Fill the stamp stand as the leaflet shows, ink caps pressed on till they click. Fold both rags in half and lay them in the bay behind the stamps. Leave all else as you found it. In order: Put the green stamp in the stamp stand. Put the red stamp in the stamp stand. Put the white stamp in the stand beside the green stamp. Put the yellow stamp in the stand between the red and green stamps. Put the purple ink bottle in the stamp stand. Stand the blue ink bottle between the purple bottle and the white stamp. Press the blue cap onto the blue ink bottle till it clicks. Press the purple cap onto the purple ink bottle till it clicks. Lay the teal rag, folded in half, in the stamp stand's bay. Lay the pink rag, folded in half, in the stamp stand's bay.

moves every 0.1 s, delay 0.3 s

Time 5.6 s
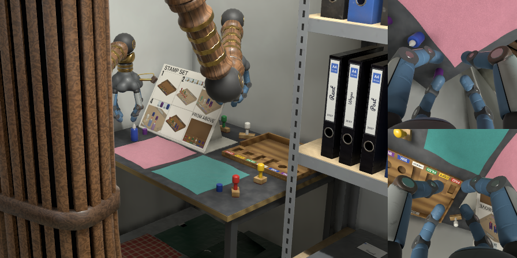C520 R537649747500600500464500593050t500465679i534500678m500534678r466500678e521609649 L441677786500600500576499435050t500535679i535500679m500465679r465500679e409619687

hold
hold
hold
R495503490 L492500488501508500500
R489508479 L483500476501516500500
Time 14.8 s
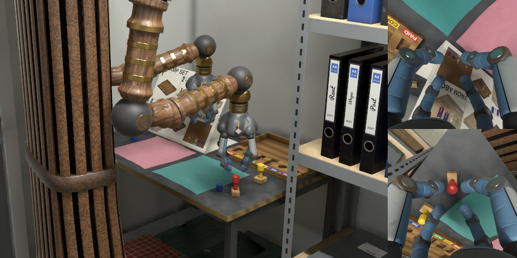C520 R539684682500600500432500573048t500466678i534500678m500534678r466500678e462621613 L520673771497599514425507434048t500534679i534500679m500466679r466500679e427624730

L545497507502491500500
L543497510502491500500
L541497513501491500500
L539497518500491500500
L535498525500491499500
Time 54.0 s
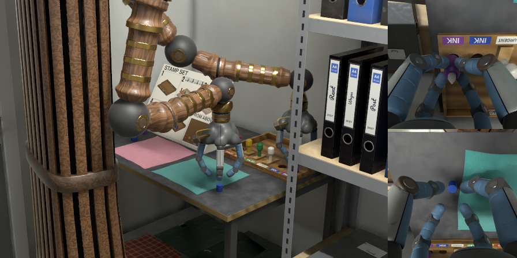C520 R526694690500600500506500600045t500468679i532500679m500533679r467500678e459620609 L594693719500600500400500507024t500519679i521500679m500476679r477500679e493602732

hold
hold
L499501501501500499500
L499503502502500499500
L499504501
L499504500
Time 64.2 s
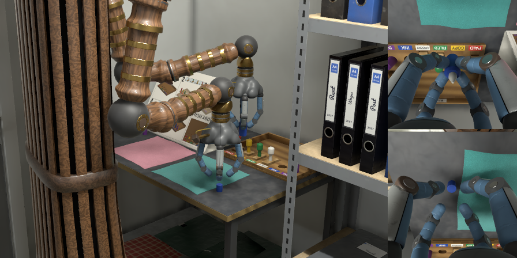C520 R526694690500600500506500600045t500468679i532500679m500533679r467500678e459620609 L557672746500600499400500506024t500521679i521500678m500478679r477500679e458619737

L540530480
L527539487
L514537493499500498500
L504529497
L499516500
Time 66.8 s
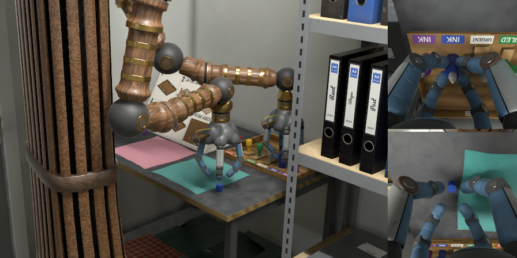C520 R526694690500600500506500600045t500468679i532500679m500533679r467500678e459620609 L586696730502600500400502506025t500522679i522500679m500478679r477500679e481609736

hold
R499508500t500501500i499500500m500498499 Lt500493497i491500496m499511495r510500495
R499517500t500505500i495500500m500494499r504500500 Lt500497499i496500498m499505498r505500498
R500522500m500494500 Lt500501500i501500500m500499500r499500500
R500522500t500505500i495500500r504500500
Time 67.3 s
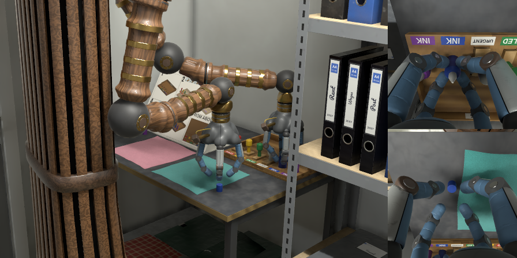C520 R526695690500600501506499600045t500468679i532500679m500533679r467500678e459620609 L586698730502600500400502506025t500522679i522500679m500478679r477500679e482609736

R499517500t500505500i495500500m500496500r504500500 Lt500502500i502500500m500498500r498500500
R499511500t500505500i495500500m500495500r504500500 Lt500502500i502500500m500498500r498500500
R499505500t500505500i495500500m500495500r504500500 Lt500504500i504500500m500496500r496500500
R499501500t500505500i495500500m500495500r505500500 Lt500507500i508500500m500492500r493500500
Rt500505500i495500500m500494500r505500500 Lm500493499
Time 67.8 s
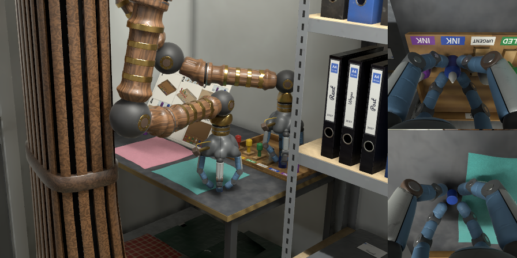C520 R526706690500600500506500600030t500476679i525500679m500525679r473500679e460621610 L586698730502600500400502506030t500525679i524500679m500476680r475500679e482609736

R499500500499500500500t500505500i495500500m500494500r505500500
Rt500505500i494500500m500494500r505500500 Lt500502500
R499499500t500501500i494500500m500499500r505500500
Rt500500499i494500499r505500500 Li501500500
Rt500503498i497500498m500495498r502500499
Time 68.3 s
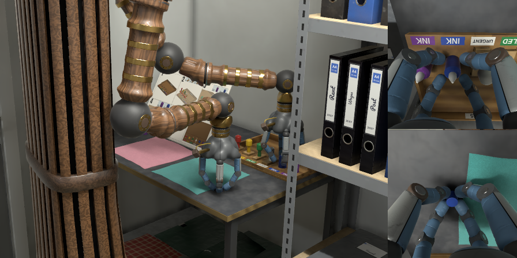C520 R526707690500600500506500600017t500482679i518500679m500519680r479500679e461621610 L586698730502600500400502506044t500532679i531500679m500468679r468500679e482609736

Rt500509495i489500493m500486493r510500494 L499497500
Rt500515493i481500488m500478488r518500489 L498486500
Rt500518490i476500485m500474484r523500485 L495473502
L486462507501500499500
R499497500 L476457513
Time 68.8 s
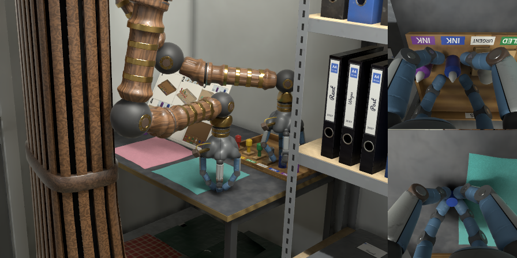C520 R526707690500600500506500600014t500484679i516500679m500517680r482500679e461621610 L586695730502600500400502506045t500532679i532500679m500468679r468500679e481609736

R501487501t500516491r522499487 L464464520501500499500
R504476504 L454474527502500498500
R515469512 L448485530502499499500
R526467519 L446492531502499499500
R537472526 L446497533503499499500
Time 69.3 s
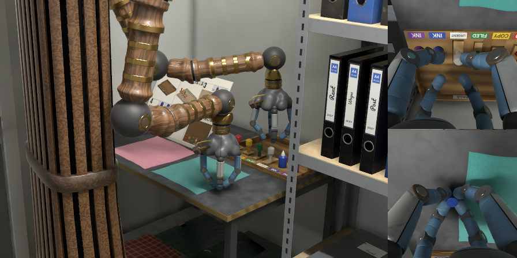C520 R527701690500600500506500600013t500484679i515500679m500517679r482501678e461621611 L571676739506600502400506506045t500532679i532500679m500468679r468500679e463617737

R544478531 L446499533503499499500
R546482532 L446501533502500499500
R546483532 L447502533502500499500
R546483532 L452503530503499499500
R547484532 L456503528
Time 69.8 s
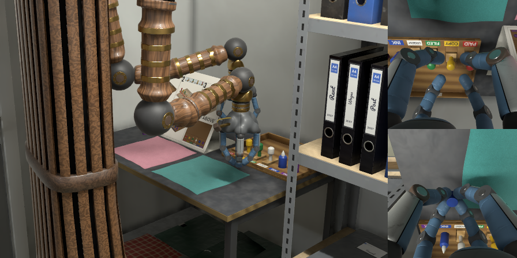C520 R546688703500600499506501600013t500484679i515500679m500517679r482501678e475624622 L545674755509599505401509505045t500532679i532500679m500468679r468500679e440623734

R547486532501500500500 L459504527502500500500
R546488532 L461504526502500499500
R540494528 L459505528502500499500
R531502522 L456505530502500499500
R519511513 L453506532502499499500
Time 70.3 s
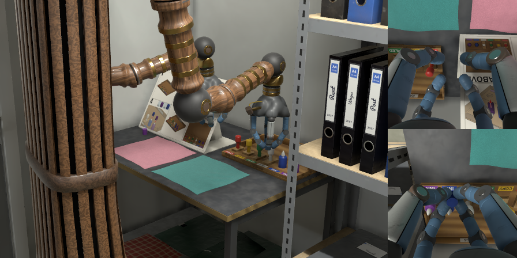C520 R575679723499600499506501600013t500484679i515500679m500517679r482501678e507619646 L518676774512599509401512505045t500532679i532500679m500468679r468500679e416623726

R508517506 L452507534503500499500
R502512501 L452507535503500498500
L451508536502500498500
L452509536502500499500
R499500499i477501486m499474484r522498487 L452510536503500499500
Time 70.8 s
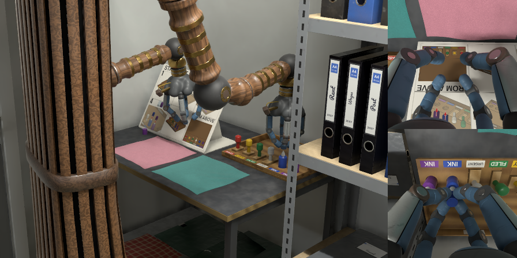C520 R585685730499600499506501600013t500484679i515500679m500517679r482501678e516615653 L493680794515598512401515506045t500532679i532500679m500468679r468500679e402621719

L453510537503500499500
L453510537502500499500
L454512535502500499500
L458515532503500499500
L470518523502500499500
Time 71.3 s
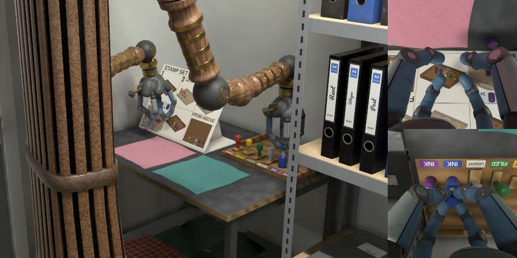C520 R585685730500600500506500600013t500484679i515500679m500517679r482500678e516615653 L467686816518597515402517507045t500532679i532500679m500468679r468500679e398620717

L482518513
L492511505
hold
hold
hold
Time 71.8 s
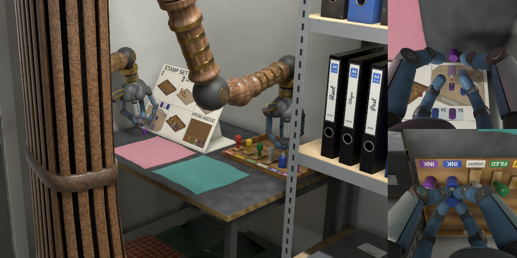C520 R585685730500600500506500600013t500484679i515500679m500517679r482500678e516615653 L452695827520597516402519508045t500532679i532500679m500468679r468500679e400620719

L500499499501500500500
hold
hold
R500499498
hold
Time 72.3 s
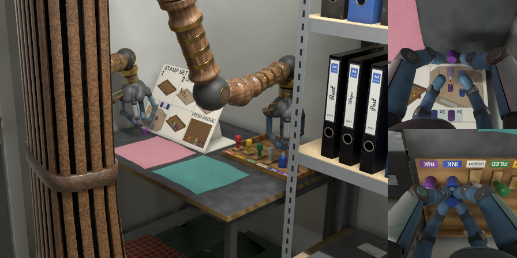C520 R585685730500600500506500600013t500484679i515500679m500517679r482500678e516615653 L452695827520597517402519508045t500532679i532500679m500468679r468500679e400620718

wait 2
R499501499
R499503500500500501500
R500504500
R500504500501501501500
R499505499
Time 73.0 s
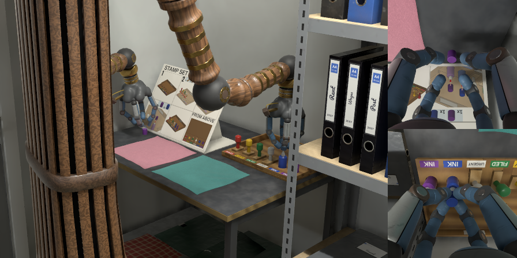C520 R585685730499600500506500600013t500484679i515500679m500517679r482500678e516615653 L452695827520597517402519508045t500532679i532500679m500468679r468500679e400620718

R500505498500500500500
R500505498
R500505499
R499505499
R499504499
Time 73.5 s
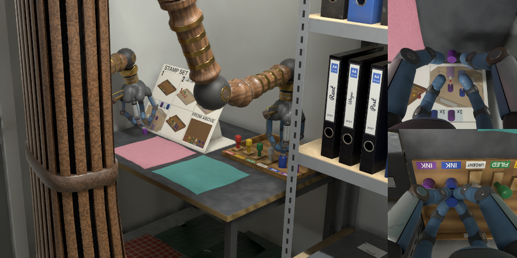C520 R585688730498600500507500600013t500484679i515500679m500517679r482500678e516615653 L452695827520597517402519508045t500532679i532500679m500468679r468500679e400620718

hold
R500500498
hold
hold
R499500499t500519489i474501483m499470481r526499484
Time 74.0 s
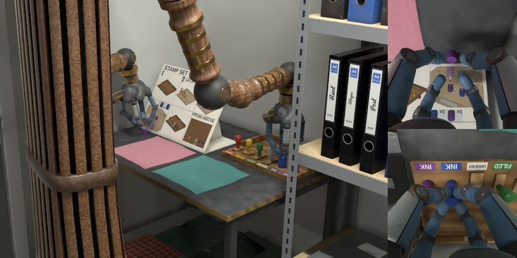C520 R585691730498600500507500600013t500484679i515500679m500517679r482500678e516615653 L452695827520597517402519508045t500532679i532500679m500468679r468500679e400620718

R499502499t500521487i471501480m499467478r529499481
R500505499i470501480m499467477r529499480
R500508499i470501479
R499510498r529499480
R499512498t500522486i469500479m500468478r529500481
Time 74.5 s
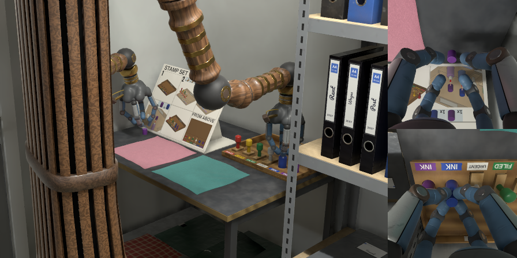C520 R585691730498600500507500600013t500484679i515500678m500517679r483500678e516615653 L452695827520597517402519508045t500532679i532500679m500468679r468500679e400620718

R499514498
R499517498
R499518498
hold
hold
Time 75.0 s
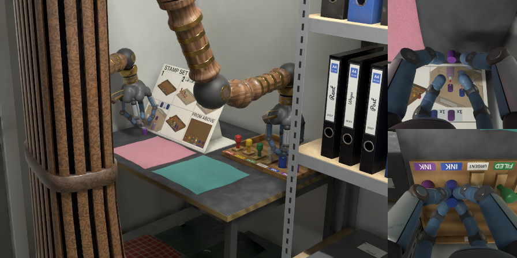C520 R585691730499600500507500600012t500484679i515500678m500516679r483500677e517614654 L452695827520596517402519508045t500532679i532500679m500468679r468500679e400620719

R499508497t500512494i483501491m500483491r515500492 L504507502t500495500i495500500m500505500r506500500
R499500497t500501500i499500500m500500501r501500500 L507515504
R499499498t500499500i501500500m500501500r499500500 L507519503t500495500i495500500m500505500r506500500
Rt500499499i501500499m500501499 L504519501500500501500t500495500i494500500m500505500r507500499
Rt500498499i501500499m500501499r499500499 L501515500t500495500i495500500m500505500r506500499
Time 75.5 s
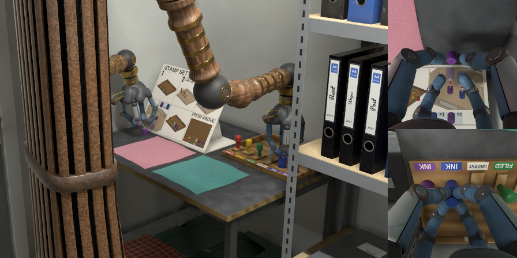C520 R585691730498600500507500600014t500483680i516499679m501516679r482500678e517615653 L454698828520597517402519508039t500529679i529500679m500471679r471500680e402621720

Rt500498499i502500499m500502499r498500499 L499509499t500495500i494500500m500505500r506500500
Rt500491500i510500500m499509500r490500501 L499505498t500494500i494500500m500506500r505500500
Rt500487500i516501500m499515500r482500501 Lt500495500i494500500m500505500r505500500
Rt500489500i513501500m499512500r487500501 Lt500494500i494500500m500506500r506500500
Ri507501501m500507501r494500501 Lt500494500i494500500m500506500r506500500
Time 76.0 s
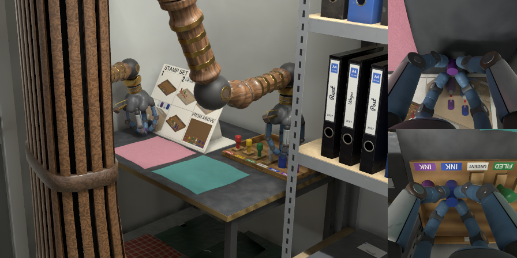C520 R585691730498600500507500600020t500480679i519499678m501519678r480500677e516615653 L455706829519597517402518508026t500522679i523500679m500477679r479500679e404621721

Rr500500501 L499499499t500498499i497500499m500502499r502500499
Lt500493495i489500493m500510493r511500493
Lt500488491i480500487m500519487r520500487
Lt500483490i475500484m500524485r524500484
Lt500484491m501521488r523499486
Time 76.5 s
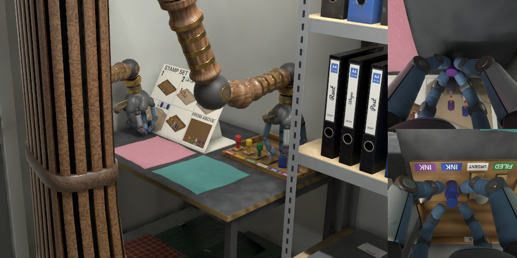C520 R585691730498600500507500600045t500467679i532500679m500532679r467500679e516615653 L455706829519597517402518508017t500518680i519500680m500481680r482500680e403621721

Li477501486
L500499498t500485491
hold
L500499498
hold
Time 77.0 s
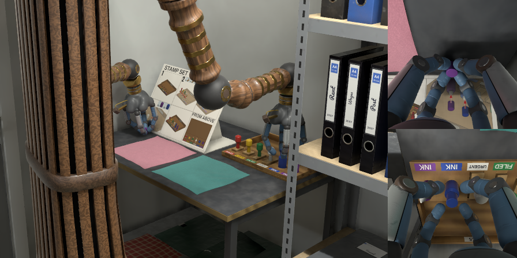C520 R585691730498600500507500600045t500467679i532500679m500532679r467500679e516615653 L455706829519597517402518508014t500516678i517500679m499483678r484501678e403621721

hold
R497488496t500498500i503500500m500503500r498500500 L504487496
R492476492t500492500i508500500m500509500r492500500 L509475491
R482475484t500490500i510500500m500511500r490500500 L519471481499500500500
R470479475m500508500 L530472471499500501500
R460485468500501500500 L539476466499500502500i476502485
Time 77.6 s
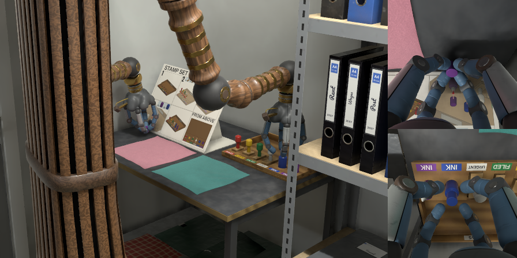C520 R584686729498600500507500600050t500465679i535500679m500534679r465500679e514616651 L457701827519597517402518508014t500516678i517500679m500483678r484501678e402621720

R455490464 L543482462498499501500
R453494463 L544485461498499501500
R452495463499500500500 L545487461498500501500
R452496463 L546488461498500501500
R452497463499501500500 L545489462498500501500
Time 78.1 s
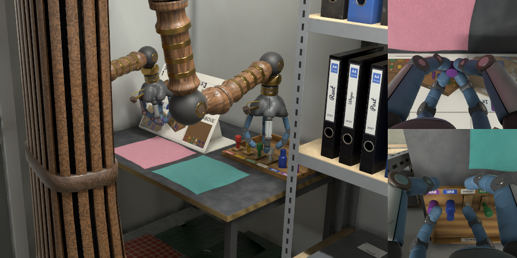C520 R562678712499600501508499600066t500457679i542500679m500542679r457500679e493623635 L478689808516597515401515506014t500516678i517500679m500483678r484501678e399620718

R454498465 L544490463498500502500
R459500468 L543490465
R470505476 L541491467498500501500
R481509485500500500500 L541492468498501501500
R491506493 L540493470498501501500
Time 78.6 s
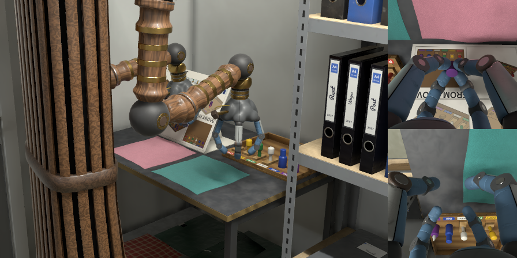C520 R539677695500600500509500600066t500457679i542500679m500542679r457500679e473623620 L500683789513598513401513505014t500516678i517500679m500483678r484501678e404621721

R497502498 L537494472498500501500
L535495473
L535494474499501501500
L538494472498501501500
R499499499 L542494470498500501500
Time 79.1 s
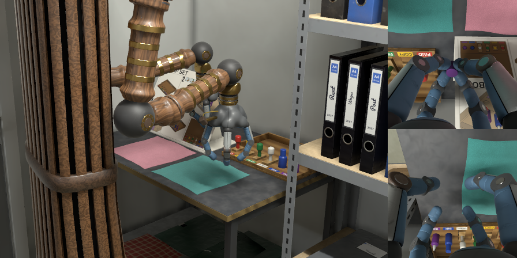C520 R532680690500600500509500600066t500457679i542500679m500542679r457500679e463622612 L522680772511599511401510505014t500516678i517500679m500483678r484501678e417623727

L547495468498500501500
L549496467498501501500i476503485m502520489r522498487
L550496466
L550496466498501501500
L550497466
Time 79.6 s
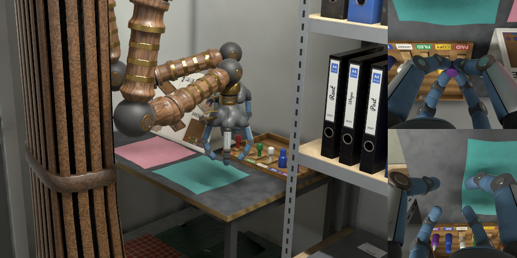C520 R532679690500600500509500600066t500457679i542500679m500542679r457500679e463622612 L549677753507599508400507506014t500516678i517500679m500483678r484500678e441623734

L550498466
L549500465499500500500
L548502466
L544506468498500499500
L537510472
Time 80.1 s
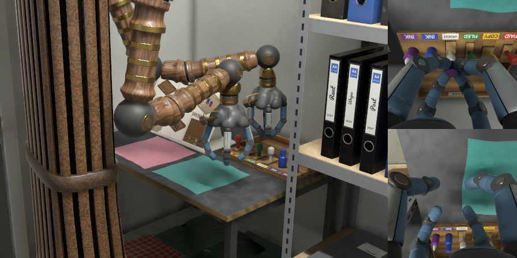C520 R532679690500600500509500600066t500457679i542500679m500542679r457500679e463621612 L577677733505600507400504506014t500516678i517500679m500483678r484500678e470615736

L525514481
L513516491
L503511497
hold
L498500501
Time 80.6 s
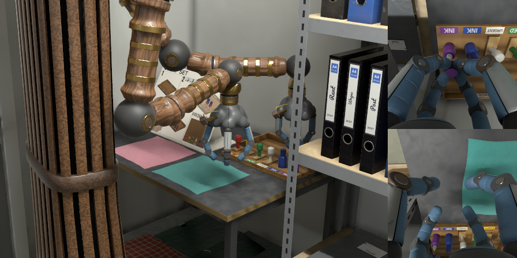C520 R532679690500600500509500600066t500457679i542500679m500542679r457500679e463621612 L595683720504600506400504506014t500516678i517500679m500483678r484500678e488605732

hold
L499499500500500500500m500520488r522499486
hold
R499500501
hold
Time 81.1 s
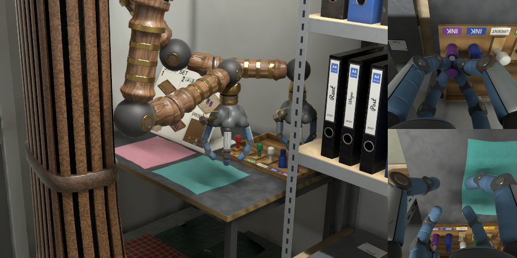C520 R532679690500600500509500600066t500457679i542500679m500542679r457500679e463621612 L595684720505600505400505506014t500516678i517500679m500483678r484500678e488605732

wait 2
L499501501
L499503501
L499504501499500500500
L498505501
L498505501
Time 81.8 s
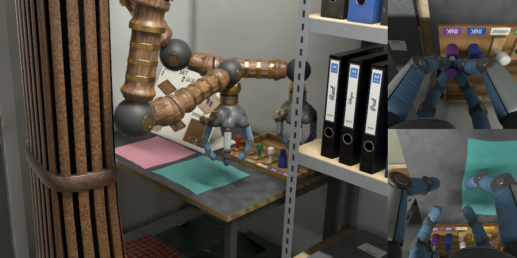C520 R532680690500600500509500600066t500457679i542500679m500542679r457500679e463621612 L595685720505600505400505506014t500516678i517500679m500483678r484500678e488605732

L499504500
L499504500
L499505500
L499505500
L499504500
